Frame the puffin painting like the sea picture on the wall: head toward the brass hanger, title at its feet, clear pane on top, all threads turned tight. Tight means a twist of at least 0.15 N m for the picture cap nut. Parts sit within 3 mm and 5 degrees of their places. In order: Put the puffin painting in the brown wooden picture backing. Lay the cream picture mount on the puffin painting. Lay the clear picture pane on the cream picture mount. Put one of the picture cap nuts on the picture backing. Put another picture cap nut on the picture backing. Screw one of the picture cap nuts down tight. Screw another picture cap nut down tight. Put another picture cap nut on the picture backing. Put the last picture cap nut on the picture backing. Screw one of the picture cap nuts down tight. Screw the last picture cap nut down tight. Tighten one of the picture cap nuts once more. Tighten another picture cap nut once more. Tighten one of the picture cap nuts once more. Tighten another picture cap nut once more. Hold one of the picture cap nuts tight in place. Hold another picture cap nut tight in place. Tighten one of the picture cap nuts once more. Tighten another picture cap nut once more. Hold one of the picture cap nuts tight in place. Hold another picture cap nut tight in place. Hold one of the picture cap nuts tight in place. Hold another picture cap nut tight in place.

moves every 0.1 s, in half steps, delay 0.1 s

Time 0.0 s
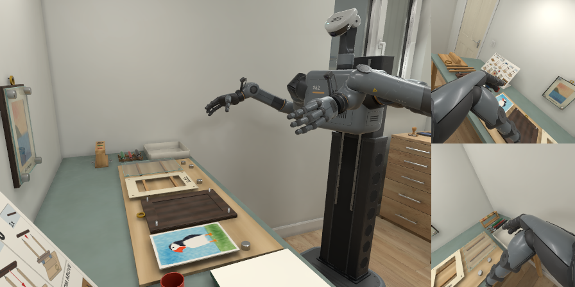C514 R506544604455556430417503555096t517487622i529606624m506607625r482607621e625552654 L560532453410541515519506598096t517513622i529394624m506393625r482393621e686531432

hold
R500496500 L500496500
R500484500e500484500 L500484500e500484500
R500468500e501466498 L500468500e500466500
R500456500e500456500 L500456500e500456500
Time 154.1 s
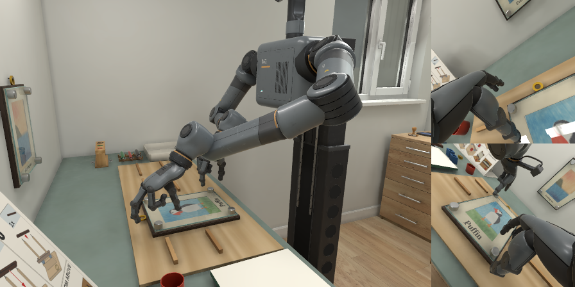C514 R500591481498600498420497440044t516505624i527588625m506544575r487540567e510550586 L465590421498600499585503553096t517513622i529394623m506395624r487460567e567515400

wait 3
Rt500498500i500503500m500500505
Rt500492500i501510500m500505523
Rt500486499i501514499m500528543
Rt501486498i501512499m500551543
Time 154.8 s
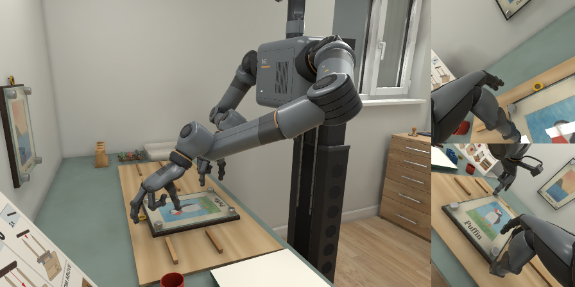C514 R500591481498600498420497440049t516502624i528592625m506544583r487540567e510550586 L465590421498600499585503553096t517513622i529394623m506393625r487460567e567515400

Rt501490498m500557525
Ri500505499
Rm500517499
Rm500505499
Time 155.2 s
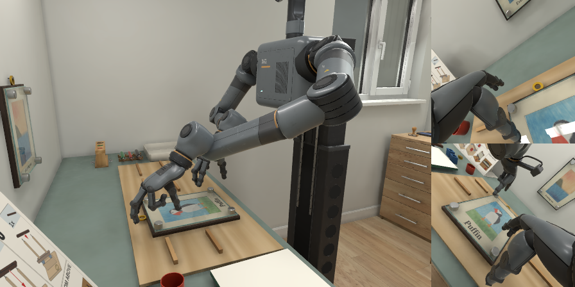C514 R500591481498600498420497440096t517488622i529605624m506602626r487540567e510550586 L465590421498600499585503553096t517513622i529394623m506393625r487460567e567515400

hold
hold
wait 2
R509496477500482500500t500511502i500495502m500495500 L500500500500488500500t500489502i500504501m500505500
R520492453500464500500t500517502i499490502m500489500 L500504500500474500500t500483502i499510501m500511500
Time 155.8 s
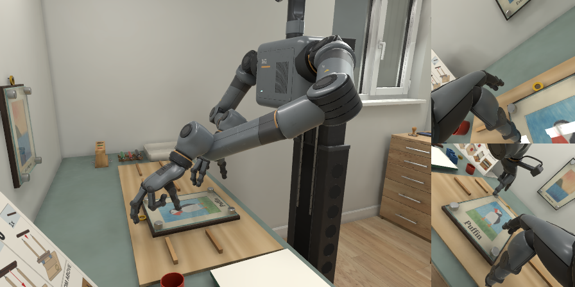C514 R500591480498600498421497438096t517487622i529606623m506607625r487540567e510550586 L465590421498600499584503554096t517513622i529394623m506393625r487460567e567515400

R526494438500454500500t500517501i499489501m500488500 L500506500500464500500t500484501i499511501m500512500
R529498431500446500500t500512500i499489500m500488500 L498506500500460500500t500489500i499512500m500512500
R532500427500442500500t500511500i499491499m500488500 L498506500498458502500t500489500i499512500m500512500
R533502425500442500500t500511500i499490500m500488500e456472441 L500506502498458502500t500486500i499512500m500512500
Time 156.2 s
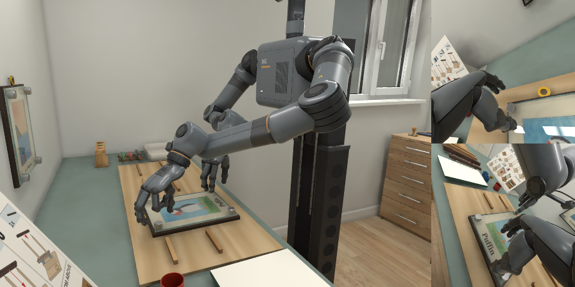C514 R506590466499600498450498414069t517507624i528592625m506592625r487540567e503548578 L465591421498600498566502575069t517494624i528409625m506408624r487460567e564520403

R533508425498442500500t500510500i499489500m500488500e457468435 L500506502500458500500t500491500i499512500m500512500
R530510427498444500500t500505500i499488500m500488500 L500506500500458500500i499512500m500512500e470514524
R526512436498452500500t500503500i499489500m500495500 L500506500498464500500t500498500i500505500m500505500
R521514449498460498500i500495500m500495500 L500504500498472500500i500505500m500505500
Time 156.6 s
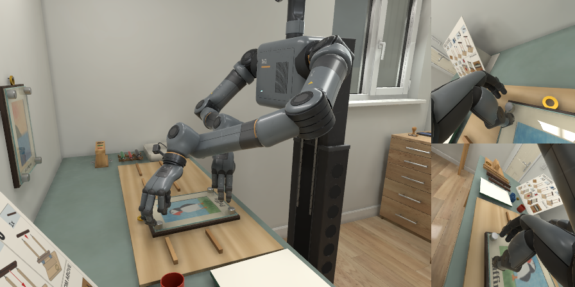C514 R512592450499600498490498401044t517517624i526578625m506577625r487540567e494541564 L465593421499600498538503592043t517484624i526424625m506423625r487460567e558524409

R518512465500472498500t499503500i500497500 L500502500500480500500t499497500
R511506478500482500500t500501500i500498500m500498500 L500500500500486500500t499500500i500501500m500501500
R507504487498490500500t500509499i499494499m500495499r500500498 Lt500493499i500504499m500503499r500500499
R503502495498494500500t500502500i500498500m500499500r500499500 L500500502500498500500t500498500i500501500m500501500r500501500
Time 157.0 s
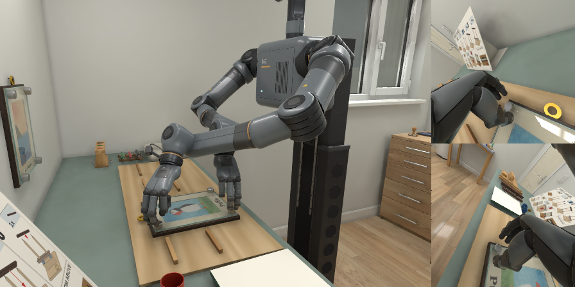C514 R516594443500600498509498400038t517519624i526573625m506574625r487540567e491537555 L465593421499600498525503597039t517482624i526426625m506426625r487460567e554526412

R500500498i500501500r500500501 L500500500500498500500t500495500i500502500m500502500r500500499
Rt500497500r500500501 L500500500t500501500i500498500m500499500r500500501
Rm500501500
Lm500499500
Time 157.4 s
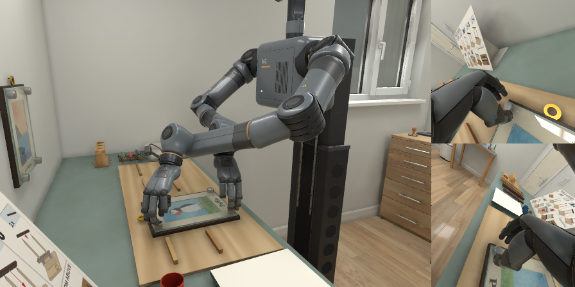C514 R516594442500600498511498401034t517521624i526573625m506573625r487540567e491536554 L465593421499600498524503597033t517478624i526428625m506427624r487460566e554527413

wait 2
R498508500 L502508500
R496516501t500503500i500497500m500497500 L502514500t500497500i500502500m500502500
R498518500t500505500i500495500m500495500 L502516500t500495500i500504500m500504500
R500516500i500495500 L500516502m500504500
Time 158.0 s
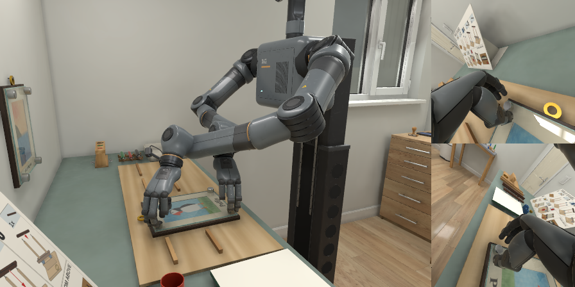C514 R515596442501600498511497401035t517521623i526573625m506573624r487540567e491537554 L465595421499600497524503597036t517479623i526427624m506427624r487460567e554527413

R500512500t500504500i500495500m500495500 L500512502t500496500i500504500m500504500
R500506500t500504500i500495500m500495500 L500506500t500497500i500504500m500504500
Ri500495500m500495500 Lt500497500i500504500m500504500
Rt500503500i500495500m500495500 Lt500497500i500504500m500504500
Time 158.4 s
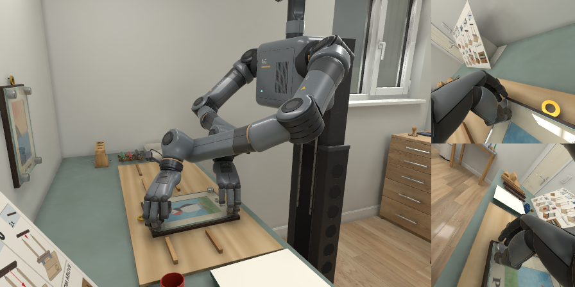C514 R515598442500600498511497401025t517526623i525567625m506567625r487540567e492538554 L465597422499600498524503597026t517474623i526431624m506431624r487460567e554528414

Rt500504500i499495500m500495500 Lt500497500i500504500m500504500
Rt500499500m500495500 Lt500496500i500504500m500504500
Rt500505499i500496499m500498499 Lt500501500i500504500m500504500
R500502502t502518494i499491496m500493496r500500498 Lt500499500i500499500m500500501
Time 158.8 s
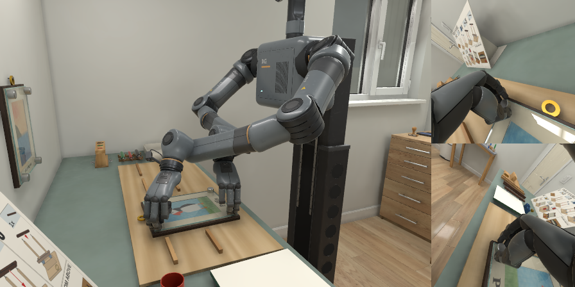C514 R515598442500600497511497401018t517527624i525562625m506561625r487540567e492538554 L465598421499600498524503597018t517471624i525437625m506437625r487460567e554528414

Rt503530488i499485494m500488493r500500497 Lt501487497i500505499m500505498r500500498
Rt504532487i499484494m500486493r500500497 Lt503474491i499510496m500510495r500500497
Ri499483493m500485493r500500497 Lt504467486i499516494m500515492
Rr500500497 Lm500514493r500500497
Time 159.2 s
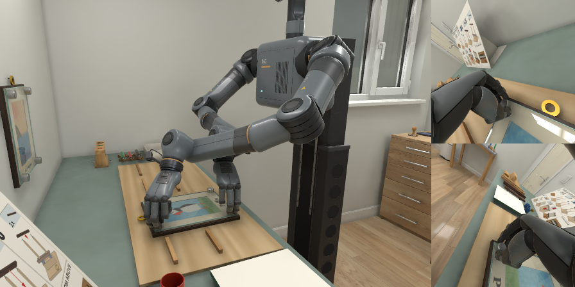C514 R515599442501600497511497401013t517531623i525561625m506561624r487540564e492538554 L465598422499600498524502597014t517469623i525438624m506438624r487460565e554528414

Rr500500497 Lt503469486i499516494m500515493r500500497
Rr500500497 Lr500500497
Lr500500497
Rr500501497
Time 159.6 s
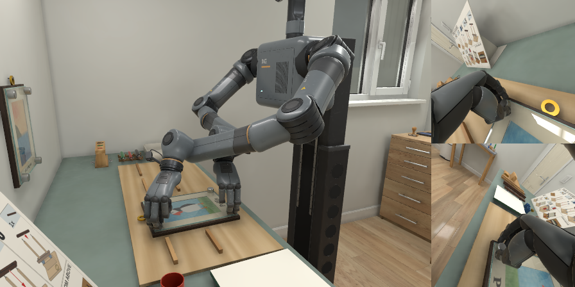C514 R515599442501600497511497401013t517531623i525561624m506561624r487540560e492538554 L465598422499600498524502597013t517468623i525438624m506439624r487460562e554528414

Lr500500497
R498500500500504500500 L500500498500502500500
R498500500500516500500r500501499 L500500498500516500500
R500500500500530500500 L500500498498530500500t504470487r500499498
